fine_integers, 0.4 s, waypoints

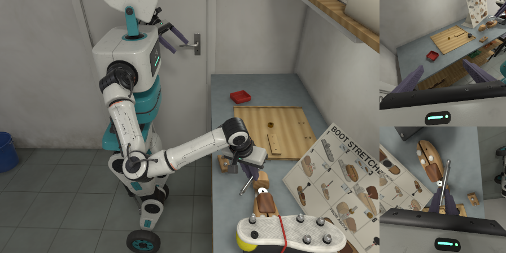R 523 -399 151, 31 24 -92, -85 51 -15, 13. L 203 378 321, 74 -32 -59, -40 -91 -2, 128. Base. Camera 376 -1037 843, -8 79 -60, 100 7 -4
52324,-39910,15149,-13906,23669,692,1328,20330,37762,32116,26022,-5628,13181,12800,0,0,0

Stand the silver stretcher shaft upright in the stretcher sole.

52973,-39793,15732,-16818,21669,-1716,28,20321,37771,32117,26019,-5628,13182,12800,16,8,3
